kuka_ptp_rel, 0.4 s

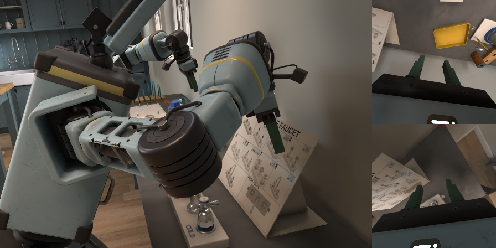R joints 126 68 -75 117 90 -102 71, 466 -354 307, 29 -7 -96, -39 -92 -5, 56. L joints 148 68 -101 117 -85 94 48, 464 350 313, 30 7 -95, -1 100 7, 46. Torso joints 423. Base. Camera 125 -979 570, 21 94 -29, 97 -23 -7

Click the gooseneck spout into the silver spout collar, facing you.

END
